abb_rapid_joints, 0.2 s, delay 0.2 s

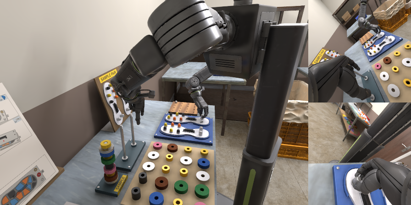R joints 41 46 -90 106 84 -70 -102, 240 -145 49, 0 0 -100, -91 40 0, 12, tips 12 27 104, 20 52 105, 5 52 104, -8 36 47, -18 35 43. L joints 72 113 -105 133 108 -36 -59, 264 341 238, 0 0 -100, -54 84 0, 38, tips 13 -5 104, 12 -73 105, 5 -36 63, -9 -33 55, -18 -33 50. Torso joints 876. Base. Camera -195 779 572, 61 -69 -40, -76 -65 -3
T_ROB_R: MoveAbsJ [40.7,45.9,-90.5,105.7,84.2,-70.1,-101.6], vmax, fine, tool0;
T_ROB_R: g_MoveTo 12.0;
T_ROB_R: Set_thumb [12.3,27.4,104.0];
T_ROB_R: Set_index [20.2,52.0,105.1];
T_ROB_R: Set_middle [4.8,52.1,104.4];
T_ROB_R: Set_ring [-8.3,35.9,47.1];
T_ROB_R: Set_little [-18.4,35.0,42.7];
T_ROB_L: MoveAbsJ [72.5,113.4,-105.5,132.9,108.2,-36.0,-58.9], vmax, fine, tool0;
T_ROB_L: g_MoveTo 37.7;
T_ROB_L: Set_thumb [12.6,-4.6,104.3];
T_ROB_L: Set_index [12.4,-73.5,105.2];
T_ROB_L: Set_middle [5.5,-36.2,62.6];
T_ROB_L: Set_ring [-8.8,-33.4,55.2];
T_ROB_L: Set_little [-18.3,-32.6,49.9];
Set_torso [875.7];
Set_base [0.0,0.0,0.0];

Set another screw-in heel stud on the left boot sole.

T_ROB_R: MoveAbsJ [40.4,45.6,-90.6,104.7,84.1,-69.8,-102.1], vmax, fine, tool0;
T_ROB_R: g_MoveTo 0.3;
T_ROB_R: Set_thumb [13.7,39.3,100.2];
T_ROB_R: Set_index [18.8,45.9,102.9];
T_ROB_R: Set_middle [4.7,47.1,102.4];
T_ROB_R: Set_ring [-8.3,36.0,46.8];
T_ROB_R: Set_little [-18.2,35.0,42.7];
T_ROB_L: MoveAbsJ [72.5,113.3,-105.5,132.9,108.1,-36.0,-58.9], vmax, fine, tool0;
T_ROB_L: g_MoveTo 37.5;
T_ROB_L: Set_thumb [12.2,-3.9,104.3];
T_ROB_L: Set_index [12.2,-74.2,105.3];
T_ROB_L: Set_middle [5.5,-36.2,62.7];
T_ROB_L: Set_ring [-8.8,-33.4,55.3];
T_ROB_L: Set_little [-18.1,-32.6,50.0];
